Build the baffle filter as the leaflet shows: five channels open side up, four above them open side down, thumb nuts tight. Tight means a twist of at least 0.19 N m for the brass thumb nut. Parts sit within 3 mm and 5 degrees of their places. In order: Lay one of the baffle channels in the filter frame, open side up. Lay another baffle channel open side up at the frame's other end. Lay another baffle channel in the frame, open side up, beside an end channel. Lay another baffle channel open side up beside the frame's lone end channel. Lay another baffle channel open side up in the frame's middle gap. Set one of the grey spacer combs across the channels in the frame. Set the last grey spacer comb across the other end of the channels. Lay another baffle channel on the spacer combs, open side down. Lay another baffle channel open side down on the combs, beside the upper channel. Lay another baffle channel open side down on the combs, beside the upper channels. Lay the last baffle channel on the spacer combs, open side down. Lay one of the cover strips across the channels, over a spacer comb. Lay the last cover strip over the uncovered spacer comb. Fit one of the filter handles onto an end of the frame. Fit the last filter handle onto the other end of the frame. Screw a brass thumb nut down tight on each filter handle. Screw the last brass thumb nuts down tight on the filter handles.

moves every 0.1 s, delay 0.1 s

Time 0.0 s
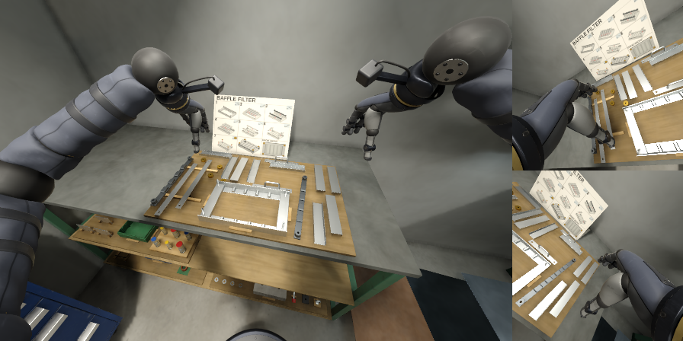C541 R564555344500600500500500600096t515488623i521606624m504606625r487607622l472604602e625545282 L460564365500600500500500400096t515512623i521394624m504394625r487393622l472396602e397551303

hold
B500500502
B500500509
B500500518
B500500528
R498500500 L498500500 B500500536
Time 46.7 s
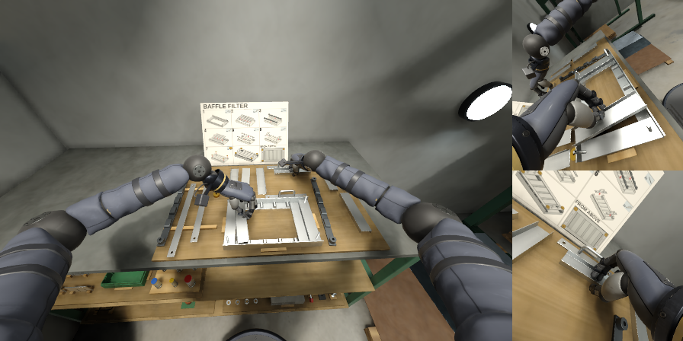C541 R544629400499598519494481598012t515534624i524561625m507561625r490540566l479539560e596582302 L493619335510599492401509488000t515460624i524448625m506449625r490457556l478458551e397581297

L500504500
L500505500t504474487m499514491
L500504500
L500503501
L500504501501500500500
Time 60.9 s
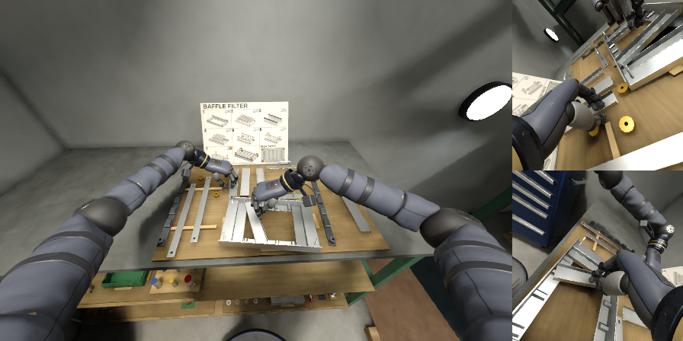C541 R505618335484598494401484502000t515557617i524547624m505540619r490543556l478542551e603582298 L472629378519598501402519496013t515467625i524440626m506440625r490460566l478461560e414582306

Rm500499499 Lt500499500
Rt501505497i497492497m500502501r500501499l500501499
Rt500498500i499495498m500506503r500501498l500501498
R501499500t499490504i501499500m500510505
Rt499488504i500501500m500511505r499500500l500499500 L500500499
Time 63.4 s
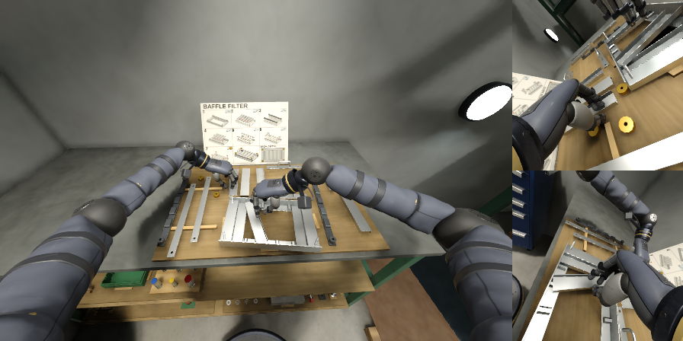C541 R505613334482598494405485527005t511533621i527553626m504553625r490540566l478539559e607579296 L472629378519598501402519496012t515467625i524440626m506440625r490460566l478461560e414582306

R501498499499505500500t504514496i496490497m501494496r500500497l501500498
R500498499499505500500t505524491i495485494m500490493l501500497
R500497499500504500500r500500497
R500498499500503500500t502510497i497495498m501495498r500500497l501500497
R500500499499502500500t501499501i498500500m502500501r500500497
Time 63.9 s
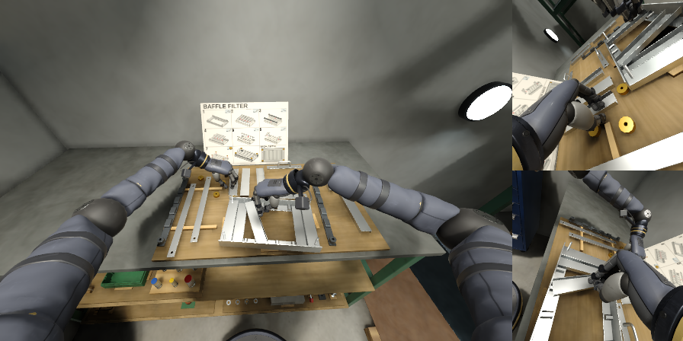C541 R505612333482598494408485535000t514546618i525544624m503548621r490540562l479539556e608578296 L472629378519598501402519496012t515467625i524440626m506440625r490460566l478461560e414582306

R500503500t500491503i500504501m502503502r500500497l500500498
R500504500t500490503i500504501m501503502r500500497l500500498
R500505500l500501498
R500504501m501501501r500501499l500501499
R500504502t501505499i500501500m500497499r499501501l500501501
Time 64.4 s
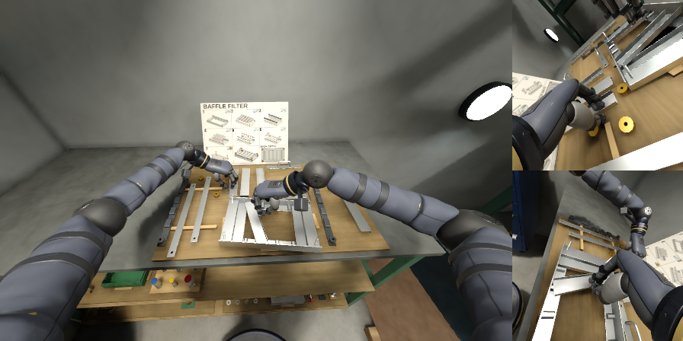C541 R505614334482598493408485536000t513536622i523545624m505551624r490540559l479540553e608579295 L472629378519598501402519496012t515467625i524440626m506440625r490460566l478461560e414582306

R500504501501500500500t502516494i499495498m500492496r499501501l500501501
R500505499t503524490i498492496m500488493r500501499l500501499
R500505498502500500500t503516494i498495498m500493496r500501497
R500505498503500500500t502506498i499501500m501498499l500501498
R500505498503500500500t501496501i500505502m501502501r500501497l500501498
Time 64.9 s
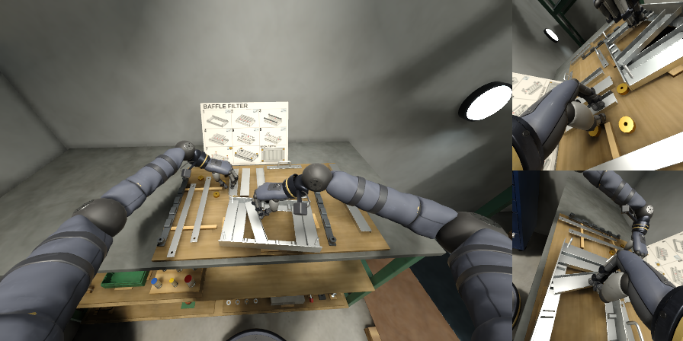C541 R505617334482598496408484535000t513542620i524544623m504548623r490542557l478541552e608581294 L472629378519598501402519496012t515467625i524440626m506440625r490460566l478461560e414582306

R500505498503500500500t501493502i501506502m501503502l500501498
R500506499r500501500l501500500
R500506500i501503501r500500502l501499502
R500505500t501505499i500499500m500497499r500499504l501498503
R500505500t502517494i498494497m500492495e501499500
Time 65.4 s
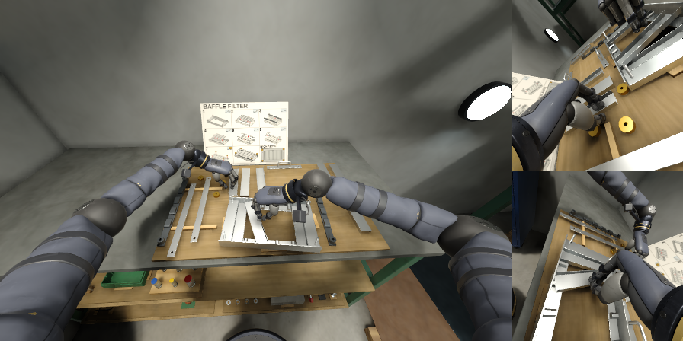C541 R505620333482598499408483535000t514536622i524547625m505550625r490542558l479541553e608582293 L472629378519598501402519496012t515467625i524440626m506440625r490460566l478461560e414582306

R500506500t503524490i497490495m499489493r499500500l500499500
R500505500t503519492i497491496m499492495r500501497l500501498
R500503499t501508497i498497498m498497498l500501498
Rt500499500i498501500m498500500l500501498
Rt500495502m502502502r500501498l500501498
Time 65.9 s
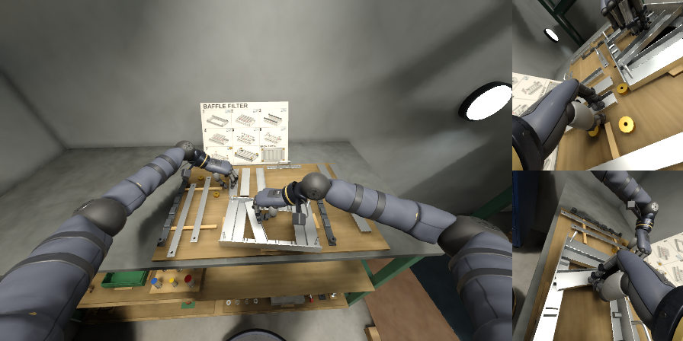C541 R505622333482598499408483535000t515543620i525547624m504547623r490542557l478541551e609582293 L472629378519598501402519496012t515467625i524440626m506440625r490460566l478461560e414582306

Rt502507497i497495498m501497498r499500500l500501500
Rt503518492i496490495m500491495l500500501
Rt503520492i496489495m500490494l500500501
R500496500r500501500
R501491501t502511496m499495497r500501499
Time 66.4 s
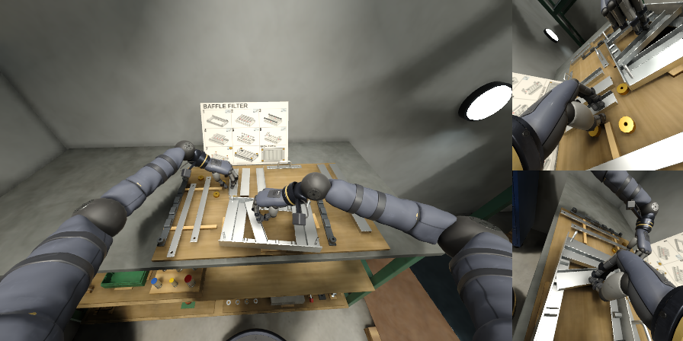C541 R505621333482598499408483535000t515545620i525547624m505546622r490542557l478542551e609582293 L472629378519598501402519496012t515467625i524440626m506440625r490460566l478461560e414582306

R509490506501495498500t501506498i496493497m500497498l501500499
R520493513501490495500t501508497i496494497m501496498
R527497519501486493500t502511495i496492496m500494497
R530501521502484493500t502514493i496490495m500493496
R530505520502484493500t503517492i496488494m499491495
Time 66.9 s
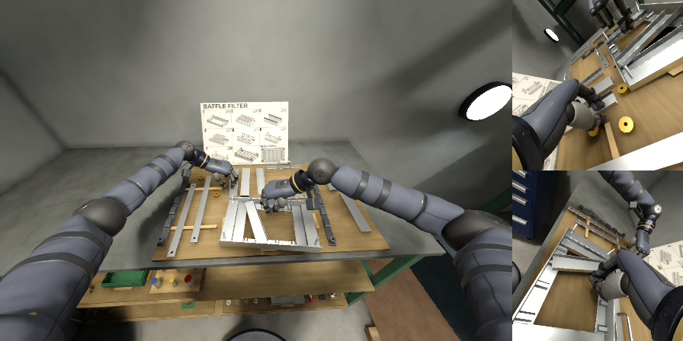C541 R516619340491600499402491516000t516545621i524548625m506546623r490543556l478542551e609577295 L472629378519598501402519496012t515467625i524440626m506440625r490460566l478461560e414582306

R528508518502485494500
R522511514501488495500t501510496i497491496m498494497r500501498l500501499
R516512510501492496500t500501499i497497499m500500499l500501498
R510511506501495497500t499492502i499501501m501504502r500501498
R505508503t499491502i500501500m501505502r500500501l500499501
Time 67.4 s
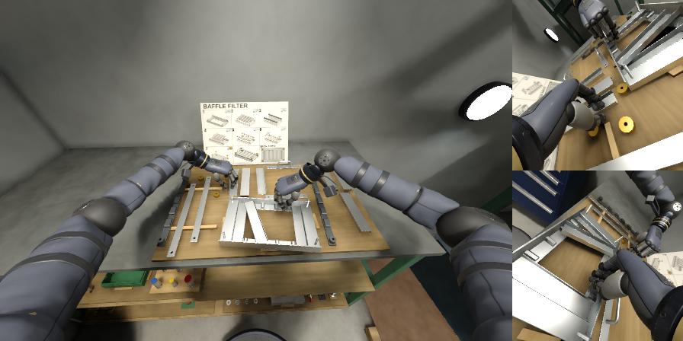C541 R527624347499600500400499497000t515544621i524550625m505546623r490544554l478543549e608578296 L472629378519598501402519496012t515467625i524440626m506440625r490460566l478461560e414582306

R501504501500499499500t499492502r500499503l501498503
R500501500r500498504l501498504
Rr500498504l501499504
Rt501508497i500498499m500496498r500499503
Rt503519493i498494497m499491495r500500501
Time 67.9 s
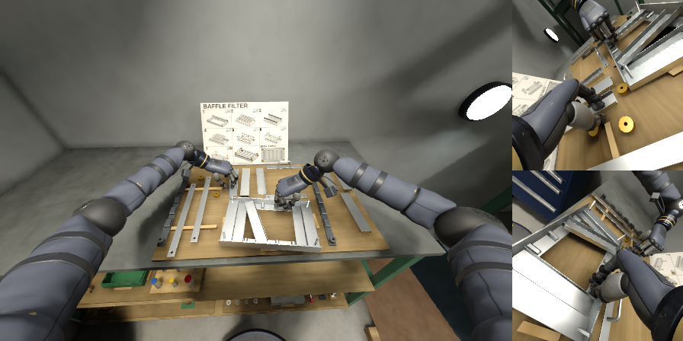C541 R528625348500600500400500496000t514537622i523546624m505549624r490542559l478541554e607578296 L472629378519598501402519496012t515467625i524440626m506440625r490460566l478461560e414582306

R500500502t504524489i497491495m499488493r500501499l500500499
R500500504t503515494i498496498m500493497r500501497l500501498
R500500505t502505498i500501500m501498499
R500500505t501496501i501505502m499502501r500501498l500501498
R501499505t500494501i501504501m500503501r500501498
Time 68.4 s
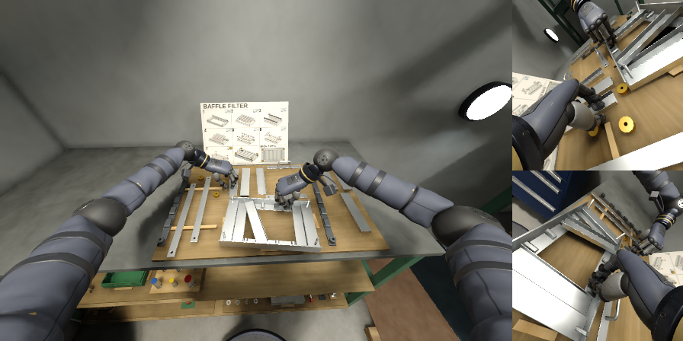C541 R528625350500600500400500496000t515541621i524548625m505548624r490543557l478542552e606578297 L472629378519598501402519496012t515467625i524440626m506440625r490460566l478461560e414582306

R501499505r500500501l501500500
R500500505t500501500i499499499m501500500r500499503l501499502
R500500505t502513496i498495498m500494497
R500500506t503524490i497491495m499489493r500499501
R500500506t503520491i498492496m499490494r500501498l500501498
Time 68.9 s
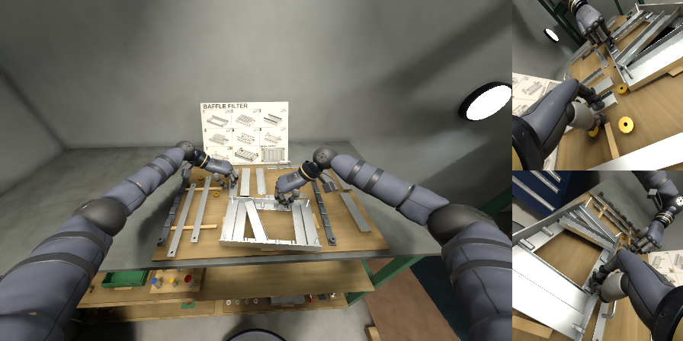C541 R528625352500600500400500496000t514540621i523545624m506548624r490542559l479541553e605578298 L472629378519598501402519496012t515467625i524440626m506440625r490460566l478461560e414582306

R501500502t502510496i499497498m499495497
R501500498t501501500i500503501m498500500r500501497
R501498497t500494501i500505501m498502501r499501498l500501498
R501496498i500503501r499500500l500499500e502496500
R500495499t500495501r500499502l501499502e502495500
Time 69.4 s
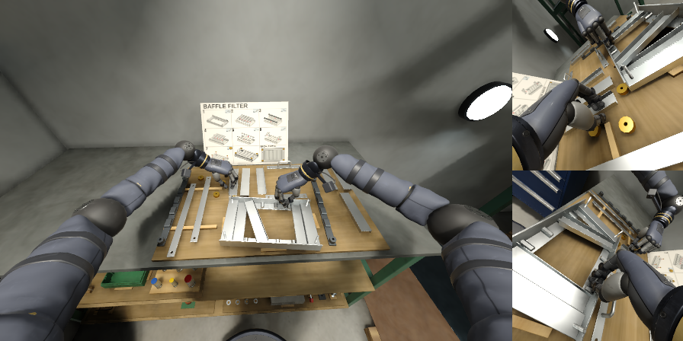C541 R528625352500600500400500496000t515538622i525549625m506549624r490543556l478542550e605578298 L472629378519598501402519496012t515467625i524440626m506440625r490460566l478461560e414582306

R500494500t500502500i499498500m500498500r500498504l501498504e501495501
R500494500t502515495i497492496m499493496
R500494499t503525490i496487494m499488493r500500501l500500501
R499495499r500501498l500501498
R500497500t501511496i497495498m500495498
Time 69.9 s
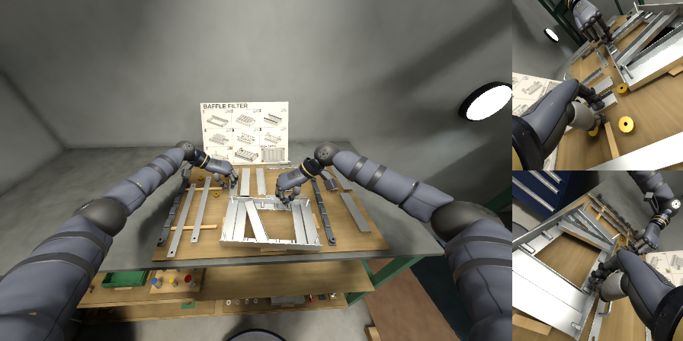C541 R528622351500600500400500496000t516544620i526546624m506546623r490542559l478541553e606576298 L472629378519598501402519496012t515467625i524440626m506440625r490460566l478461560e414582306

Rt500500499i497500500m499500500r500501497l500501498
Rt499492502i498503501m499504502l500501498
Rt500492502l500500499
Rt500494502r500499501l501499501
R503500498r500499503l501499503
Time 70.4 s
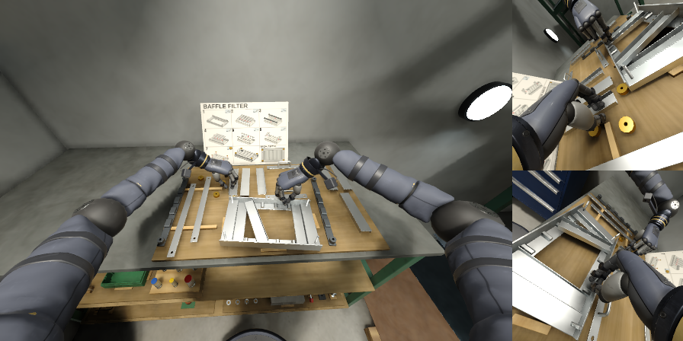C541 R528621352500600500400500496000t515536622i524549625m505550625r490543556l478541551e606576298 L472629378519598501402519496012t515467625i524440626m506440625r490460566l478461560e414582306

R508501495t501510497i499495498m500495497r500499503l501499503
R515502493t502521491i497489495m499490494r500500501
R519504493t503524489i496488494m499488493r500501499l500500499
R519507496t502516493i497492496m500493496r500501497l500501498
R516509499t501504499i497496499m501499500
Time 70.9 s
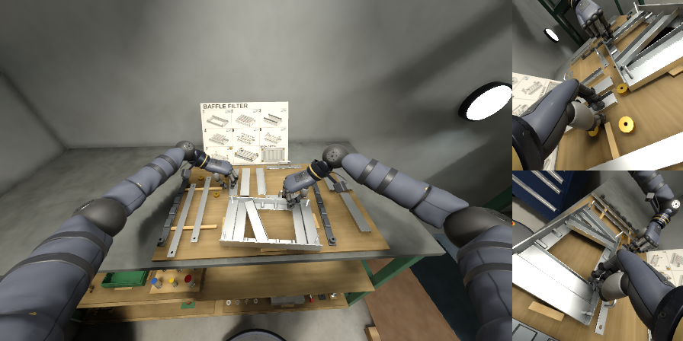C541 R536623349500600500400500496000t516545620i525547624m505544622r490543558l478541553e611576294 L472629378519598501402519496012t515467625i524440626m506440625r490460566l478461560e414582306

R510507503t499495502i499500500m500503502r499501498l500501498
R504504505t499491503i499501501m502505503r499501498
R500502505r500500501l500500501
R499500504r500499502l501499502
R500500504r500499503l501499503
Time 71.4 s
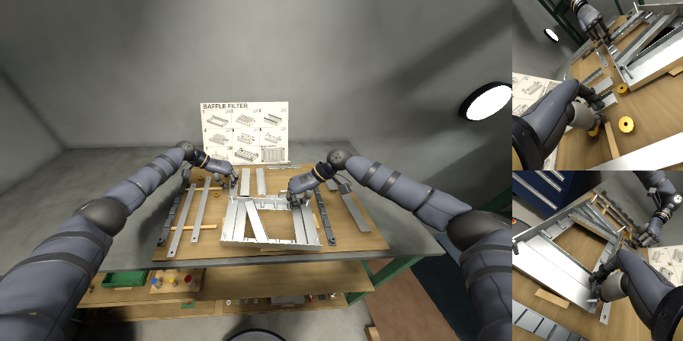C541 R539626351500600500400500496000t515536623i524548625m506549625r490543557l478541552e611577293 L472629378519598501402519496012t515467625i524440626m506440625r490460566l478461560e414582306

R500500504t501510496i499496498m499495497r500499503
R500500504t503521491i497491495m499490494r500500501
R500499505t503524489i497490494m499489493r500500499l500500499
R501499507t502513495i499496498m500493496r500501497l500501498
R501499507t502503499i500501500m501498499
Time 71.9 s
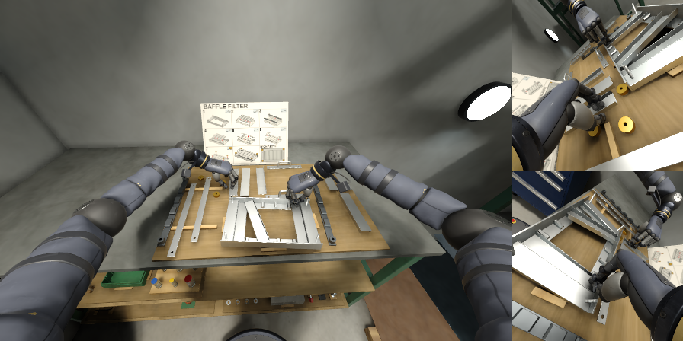C541 R539626353500600499400500495000t514541621i524544623m506547624r490542558l478541553e610577295 L472629378519598501402519496012t515467625i524440626m506440625r490460566l478461560e414582307

R500499507t501494502i500506502m500502501r500501498l500501498
R500500507
Rr500499501l501499501
R500500502t501503499i499498499m499497499r500499503l501499503
R500499497t502516494i498492496m499492495
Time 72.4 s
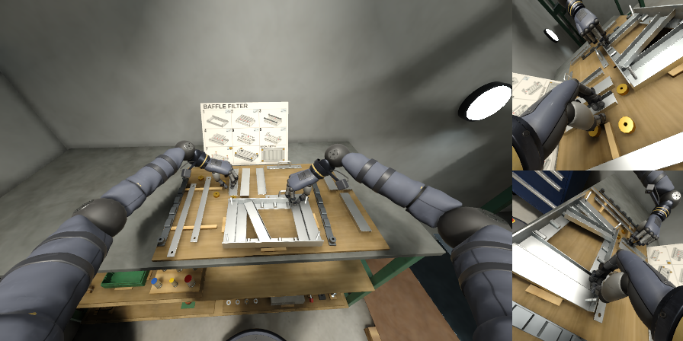C541 R538626354500600500400500496000t515537623i524549625m506550625r490542558l479541552e608577296 L472629378519598501402519496012t515467625i524440626m506440625r490460566l478461560e414582307

R499497494t503525489i496488494m499488493r500500501l500500501
R497491493t503521490r500501498l500501499
R495488493t501511495i498494497m500495497l500501498
R497491496t500501499i500498499m500499500r500501497
Rt499492502i501502501m500504502l500501498
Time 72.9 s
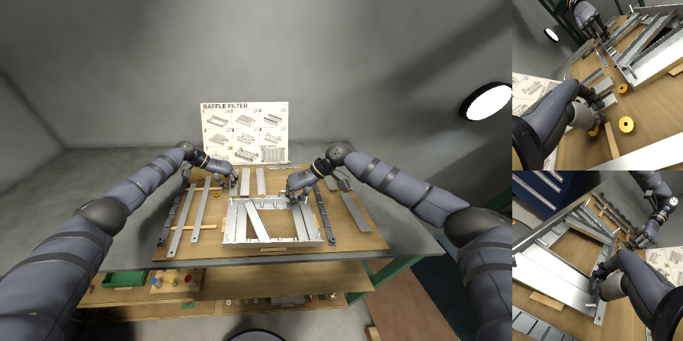C541 R537622351500600500400500496000t515542621i524548624m506546623r490543557l478542552e610576295 L472629378519598501402519496012t515467625i524440626m506440625r490460566l478461560e414582306

R500500500l500500499
Rr500499501l501499501
Rt500503499i499497499m500498499r500499503l501498503
R501502499t502516495i497492497m499493496
R503505499t503525490i496487494m499488493r500500501l500500501
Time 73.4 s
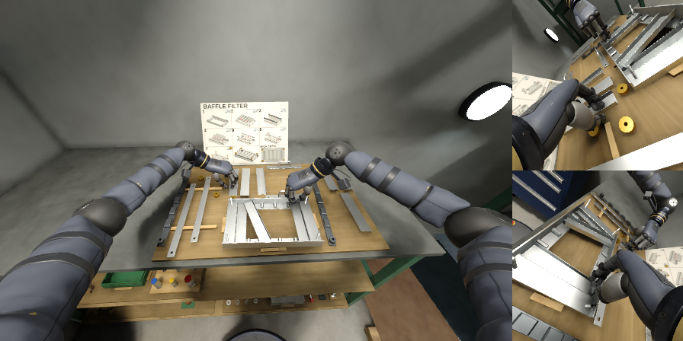C541 R537622351500600500400500496000t515539621i524548625m505548624r490542559l479540553e610576294 L472629378519598501402519496012t515467625i524440626m506440625r490460566l478461560e414582306

R504508501t503521491r500500498l500501499
R504508502t502511496i497494497m500495497l500501498e501500499
R502506503t500500499i497500500m499499500r499501497l500501498e500499500
R501503504t499492502i499504501m499503502l500501498
R500501504m500503502l500500499
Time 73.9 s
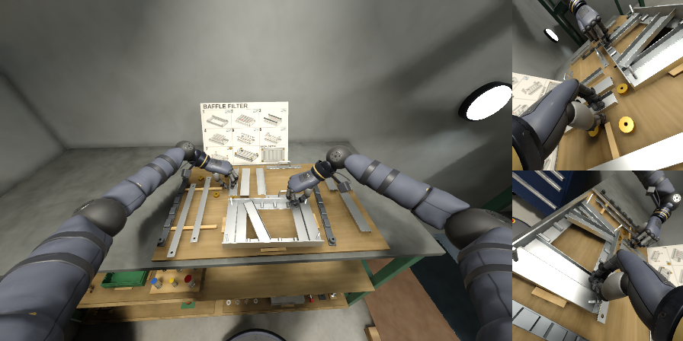C541 R539626352500600500400500496000t515541621i524549625m505547624r490543556l478542551e610577294 L472629378519598501402519496012t515467625i524440626m506440625r490460566l478461560e414582306

R500500504m500503501r500499502l501499501
R499499504r500499503l501499503
R499499504t501510497i498494498m500495497r500499504l501499503
R500500504t503521491i496489495m499490494r500500501
R500500505t503524490i496488495m499488493r500501499l500500499
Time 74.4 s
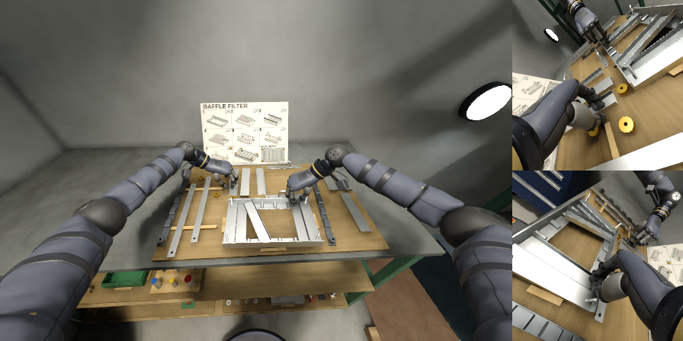C541 R538626354500600499400500495000t515541621i524548624m505549624r490542559l479540554e609577296 L472629378519598501402519496012t515467625i524440626m506440625r490460566l478461560e414582306

R501499507t502516493i497492496m500491495r500501497l500501498
R502501508t501505498i498496498m501498499
Rt500496501i498500500m500502501r500501498l500501498
R501501504t499491502i500502501m501505502r500501498l500501498
R500501499r500500501l501500500
